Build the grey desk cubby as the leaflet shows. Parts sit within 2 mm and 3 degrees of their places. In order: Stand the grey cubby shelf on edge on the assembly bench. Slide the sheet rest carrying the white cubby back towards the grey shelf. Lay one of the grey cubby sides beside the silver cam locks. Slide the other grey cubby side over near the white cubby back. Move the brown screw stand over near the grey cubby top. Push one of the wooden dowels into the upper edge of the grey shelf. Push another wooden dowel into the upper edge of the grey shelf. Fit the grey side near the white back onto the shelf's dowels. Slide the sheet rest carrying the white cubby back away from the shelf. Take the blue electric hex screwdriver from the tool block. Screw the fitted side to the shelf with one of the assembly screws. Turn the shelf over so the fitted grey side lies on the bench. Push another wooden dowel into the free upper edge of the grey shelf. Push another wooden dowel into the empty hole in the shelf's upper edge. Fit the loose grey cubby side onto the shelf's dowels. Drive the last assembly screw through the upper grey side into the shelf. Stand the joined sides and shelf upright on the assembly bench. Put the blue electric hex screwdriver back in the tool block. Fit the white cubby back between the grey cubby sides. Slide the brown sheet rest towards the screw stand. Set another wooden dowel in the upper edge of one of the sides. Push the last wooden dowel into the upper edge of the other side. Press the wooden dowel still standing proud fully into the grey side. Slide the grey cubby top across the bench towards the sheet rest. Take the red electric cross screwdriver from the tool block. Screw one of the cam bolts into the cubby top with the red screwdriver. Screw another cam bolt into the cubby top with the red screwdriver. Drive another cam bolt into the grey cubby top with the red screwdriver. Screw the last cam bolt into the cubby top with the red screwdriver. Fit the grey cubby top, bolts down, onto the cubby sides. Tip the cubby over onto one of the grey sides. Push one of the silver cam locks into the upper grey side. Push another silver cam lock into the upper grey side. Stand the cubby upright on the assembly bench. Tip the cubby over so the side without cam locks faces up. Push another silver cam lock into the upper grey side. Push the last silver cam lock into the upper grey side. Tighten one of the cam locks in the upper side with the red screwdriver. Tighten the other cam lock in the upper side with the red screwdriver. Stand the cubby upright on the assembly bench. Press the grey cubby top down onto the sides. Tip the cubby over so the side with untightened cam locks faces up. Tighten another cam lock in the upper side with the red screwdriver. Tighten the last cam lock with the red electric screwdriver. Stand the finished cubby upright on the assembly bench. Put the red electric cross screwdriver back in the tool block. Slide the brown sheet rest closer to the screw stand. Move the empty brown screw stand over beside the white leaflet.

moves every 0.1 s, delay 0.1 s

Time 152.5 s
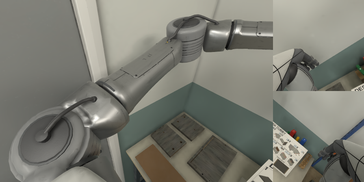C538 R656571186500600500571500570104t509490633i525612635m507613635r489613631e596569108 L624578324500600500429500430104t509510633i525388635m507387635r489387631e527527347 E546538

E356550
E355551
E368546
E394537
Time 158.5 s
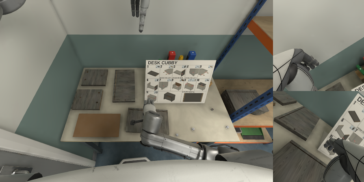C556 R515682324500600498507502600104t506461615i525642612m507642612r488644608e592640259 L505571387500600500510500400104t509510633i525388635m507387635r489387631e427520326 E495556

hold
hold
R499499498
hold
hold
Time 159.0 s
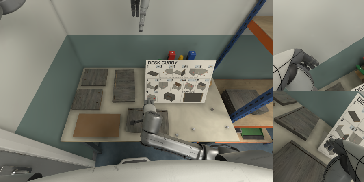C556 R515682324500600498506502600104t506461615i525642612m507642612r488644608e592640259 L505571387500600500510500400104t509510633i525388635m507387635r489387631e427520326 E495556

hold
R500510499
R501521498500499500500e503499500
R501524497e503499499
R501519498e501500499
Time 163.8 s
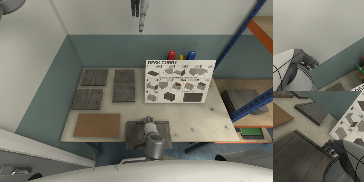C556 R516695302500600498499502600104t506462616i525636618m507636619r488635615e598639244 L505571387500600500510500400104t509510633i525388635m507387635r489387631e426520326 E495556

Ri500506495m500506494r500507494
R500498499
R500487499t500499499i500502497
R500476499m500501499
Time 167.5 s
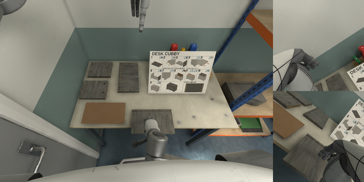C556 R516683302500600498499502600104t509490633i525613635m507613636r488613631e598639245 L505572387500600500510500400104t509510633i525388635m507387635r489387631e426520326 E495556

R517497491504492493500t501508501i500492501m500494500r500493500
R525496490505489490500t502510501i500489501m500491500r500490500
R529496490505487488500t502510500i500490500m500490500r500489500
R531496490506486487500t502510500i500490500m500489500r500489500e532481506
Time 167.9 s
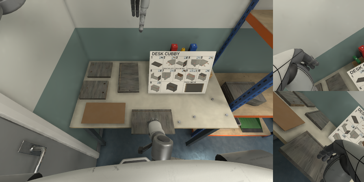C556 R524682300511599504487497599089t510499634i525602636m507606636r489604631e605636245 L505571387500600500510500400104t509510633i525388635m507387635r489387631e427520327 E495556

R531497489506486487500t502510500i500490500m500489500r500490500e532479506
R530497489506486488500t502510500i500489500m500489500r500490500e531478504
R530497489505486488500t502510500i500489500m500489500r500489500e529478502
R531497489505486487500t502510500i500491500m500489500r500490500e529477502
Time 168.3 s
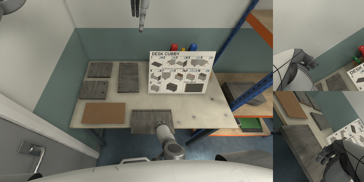C556 R538681296526595517466493594063t512511634i525589636m506592636r489591631e617628246 L505571387500600500510500400104t509510633i525388635m507387635r489387631e426520326 E495556

R531497489506486487500t500503500i500496500m500495500r500495500e527476502
R530497489506486487500t500502500i500497500m500495500r500497500e525475502
R528498489506486487500t500499500m500499500e523476501
R524499490506487487500t500506499i499495499m500497499e518479501
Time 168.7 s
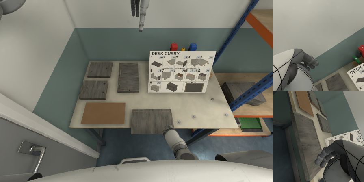C556 R551679293538587531446493584049t513517634i525582636m506583636r489584631e629617247 L504571387500600500510500400104t509510633i525388635m507387635r489387631e426520327 E495556

R519500490506487487500t500501500i500499500m500499500e513484502
R514501492507487487500t500502500i500499500m500499500
R510503493507487487500i500502500
R507504494507488487500
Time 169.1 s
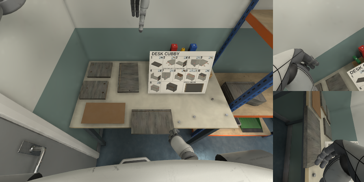C556 R559679290545576548430497572045t513519634i525580636m506582636r489583631e635611247 L504571387500600500510500400104t509510633i525388635m507387635r489387631e426520327 E495556

R505504494507488487500
R503504494507487487500
R501505495506487486500
R498505496504488485500
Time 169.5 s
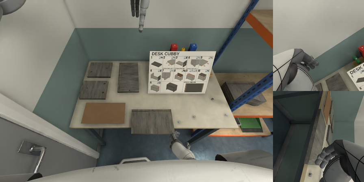C556 R561681289548561563418504558045t514520634i525581635m506582636r489583631e635610247 L504571387500600500510500400104t509510633i525388635m507387635r489387631e426520327 E495556

R494506497503489484500e493509508
R490506498502490484500e490512509
R487506499501490484500e488513508
R486506499500490483500e487513506
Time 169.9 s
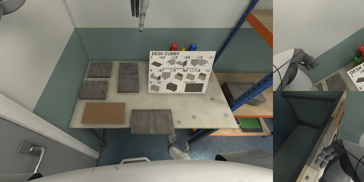C556 R559683289549547573413521545045t514520634i525581635m506582636r489583631e632613249 L504571387500600500510500400104t509510633i525388635m507387635r489387631e426520327 E495556

R485506498500490483500e486514506
R485507498500490483500e486514506
R486507499500490483500e486513507
R486506499500490483500e486512507
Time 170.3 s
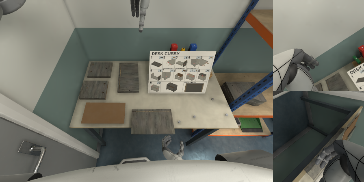C556 R553685289548535581415542532045t514520634i525581635m506582636r489583631e627619251 L504571387500600500510500400104t509510633i525388635m507387635r489387631e426520327 E495556

R486506498499491483500e486512506
R486506498500491483500
R487506499500490483500
R487506499500490483500
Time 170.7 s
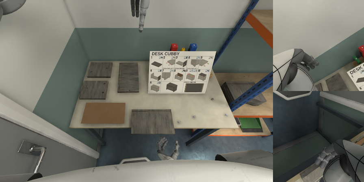C556 R548688289543523587424562521045t514520634i525581635m506582636r489583631e620624253 L504571387500600500510500400104t509510633i525388635m507387635r489387631e426520327 E495556

R487506499500490484500
R487506499500490484500
R487506499500490483500e484509509
R487506499500490483500e484509509
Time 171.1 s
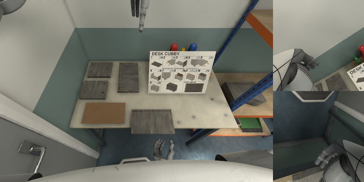C556 R542690289534513593439578511045t514520634i525581635m506582636r489583631e615629255 L504571387500600500510500400104t509510633i525388635m507387635r489387631e426520327 E495556

R486506500500490483500e484509508
R487506499500491483500e485509506
R487506499500491483500e484508507
R487506499500490484500
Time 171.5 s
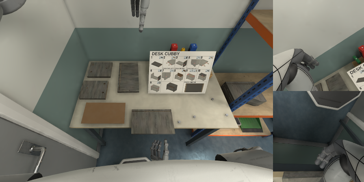C556 R537692289523505597459591505045t514520634i525581635m506582636r489583631e608632258 L505571387500600500510500400104t509510633i525388635m507387635r489387631e426520327 E495556

R488505499500490484500
R488505500500491483500
R488505499500491484500
R489505499500491485500
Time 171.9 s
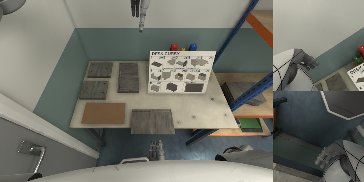C556 R531695289510501599481598501045t514520634i525581635m506582636r489583631e602635260 L505571387500600500510500400104t509510633i525388635m507387635r489387631e426520327 E495556

R491504500500493488500
R493503500500495491500
R495502499500496493500
R496500499
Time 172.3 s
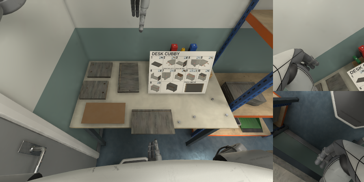C556 R528697289501500600497600500045t514520634i525581635m506582636r489583631e597637261 L505571387500600500510500400104t509510633i525388635m507387635r489387631e427520327 E495556

hold
R499499499500500500500
hold
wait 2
R501499511
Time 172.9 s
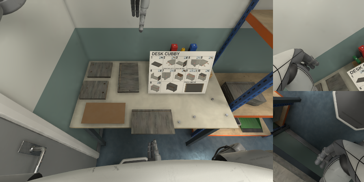C556 R527697289499500600500600500045t514520634i525581635m506582636r489583631e596637261 L505571387500600500510500400104t509510633i525388635m507387635r489387631e426520327 E495556

R502499523e503495518
R502498530
R500499529
R500499524
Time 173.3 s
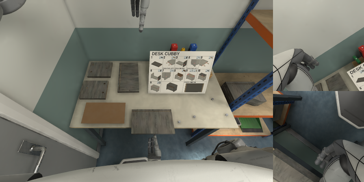C556 R528696297499500600500600500045t514520634i525581635m506582636r489583631e597636267 L505571387500600500510500400104t509510633i525388635m507387635r489387631e426520327 E495556

R500499518
R499499513
R499499510
R499499506
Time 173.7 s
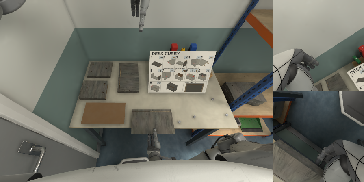C556 R528696306499500600500600500045t514520634i525581635m506582636r489583631e598634271 L505571387500600500510500400104t509510633i525388635m507387635r489387631e426520326 E495556

hold
hold
hold
R500500498500500499500
hold
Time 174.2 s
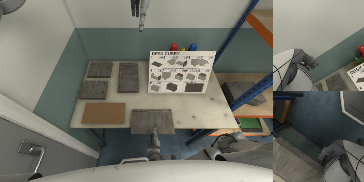C556 R527696307499500600500600500045t514520634i525581635m506582636r489583631e598634272 L505571387500600500510500400104t509510633i525388635m507387635r489387631e426520326 E495556

Rt501503500i500497500m500496500r500497500
Rt501505500i500495500m500495500r500495500
Rm500495500
Rt501504500i500496500m500495500r500496500
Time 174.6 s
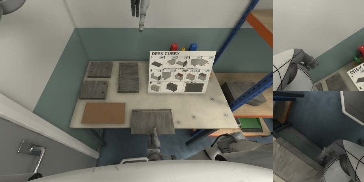C556 R528696307499500600500600500040t514522634i525579635m506578636r489580631e598634272 L505571387500600500510500400104t509510633i525388635m507387635r489387631e426520326 E495556

Rt501504500i500496500m500495500r500496500
Ri500496500m500495500r500496500
Rt501504500i500496500m500495500r500496500
Rt501504500i500496500m500495500r500496500
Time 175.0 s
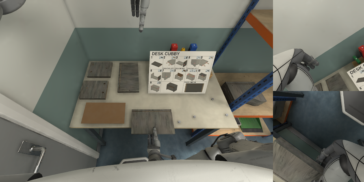C556 R528696307499500600500600500030t515527634i525574635m506572636r489575631e598634272 L505571387500600500510500400104t509510633i525388635m507387635r489387631e426520326 E495556

Ri500496500m500494500r500496500
Rt501504500i500496500m500494500r500496500
Ri500495500m500494500r500496500
Rt501504500i500495500m500494500r500496500
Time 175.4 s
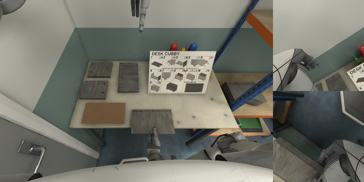C556 R528696307499500600500600500020t515531634i525569635m506565636r489570631e598634272 L505571387500600500510500400104t509510633i525388635m507387635r489387631e426520326 E495556

Rt500499500i500495500m500499499r500496500
Ri500495500m500500499r500496500
Rt500501500i500499500m500497499r500495500
Rt502524492i498488495m500490496r500493500
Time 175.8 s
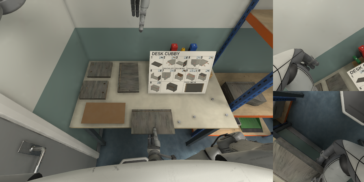C556 R528696307499500600500600500016t515531634i525564636m506564636r489565631e598634272 L505571387500600500510500400104t509510633i525388635m507387635r489387631e426520326 E495556

Rt506545478i496476488m499484493r500490498
Rt509556464i495468482m499479489r500490496
Rt509555464r500489495
Rt509555464m500479489
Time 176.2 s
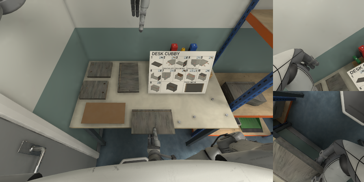C556 R528697307499500600500600500011t516534634i527562635m505562636r489562632e598634272 L505571387500600500510500400104t509510633i525388635m507387635r489387631e426520326 E495556

Rt509555464i494469482
R499499499500500501500t509554464
Rt508554464
R500494500501500501500t508554464
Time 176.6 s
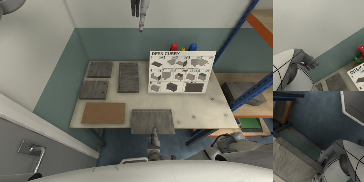C556 R528696307499500600501600500011t516535634i525562635m507562636r488562632e598634272 L505571387500600500510500400104t509510633i525388635m507387635r489387631e426520326 E495556

R500487500503500500500t508554464
R499482499505500500500t508554464
R499482499506500500500t508555464
R499485499t509555464r501491496
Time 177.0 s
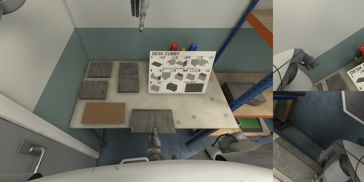C556 R528692307499497600501600503011t516534634i525562635m508562636r488562631e598634272 L505571387500600500510500400104t509510633i525388635m507387635r489387631e426520326 E495556

R500491499503500500500t509555463e499498505
Rt509555463
Rt509555464r500492497
Rt509555464i495469483
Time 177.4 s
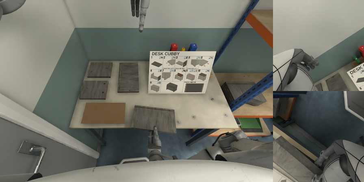C556 R528689307499494600500600506011t516534634i525562635m508562636r489561631e599633273 L505571387500600500510500400104t509510633i525388635m507387635r489387631e426520326 E495556

R500500495501498500500t509555464
R502502486499495499500t509555464
R504504481498493498500t509555464
R504505484498493498500t509555464
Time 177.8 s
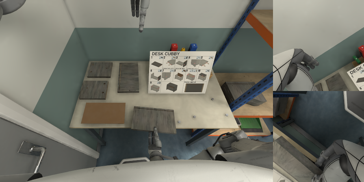C556 R528690305496495600501600505011t516534634i524562635m508562636r489561631e600633272 L505571387500600500510500400104t509510633i525388635m507387635r489387631e426520326 E495556

R502506490499495499500t509555464
R501508495500497499500t509555464
R500509498500498499500t509555464
R499510499500498499500t509555464
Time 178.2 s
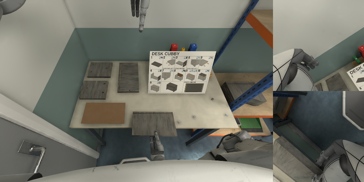C556 R529693301488498599503600502011t516534634i524562635m508562636r489561631e602632272 L504571387500600500510500400104t509510633i525388635m507387635r489387631e426520326 E495556

R499508500t508555464r500491496
Rt508554464r500490496
Rt508554465i495468482m497478487r500489495
R499499499499500501500t508553465
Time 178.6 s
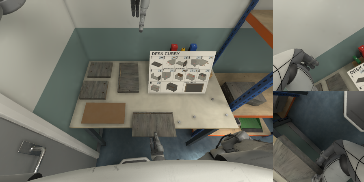C556 R529696301487498599504600502011t516536633i524563635m508563636r489562632e601632272 L505571387500600500510500400104t509510633i525388635m507387635r489387631e426520326 E495556

Rt508553465
Rt508553465
R500499499499499500500t508553465
Rt505545477i496475488m498483491r500492496
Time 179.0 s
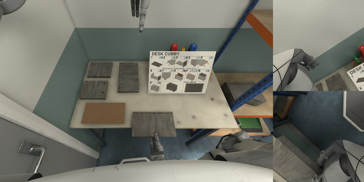C556 R529696301487499599503600502011t516535633i525563635m507563636r489562632e601632272 L505571387500600500510500400104t509510633i525388635m507387635r489387631e426520326 E495556

Rt501516495i498491497m499494497r500497499
Rt500499500i501500500m501500500r500501500
Ri501500500m501500500
R499499499t500499500i501500500m501500500
